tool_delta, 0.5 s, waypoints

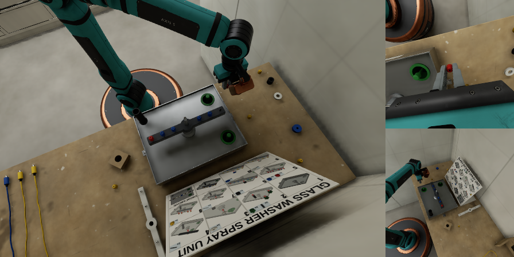R 104 630 426, 0 100 0, 92 0 40, 15. Camera 712, -5 93 36, 100 6 0

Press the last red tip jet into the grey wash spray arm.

R420433434501500500485
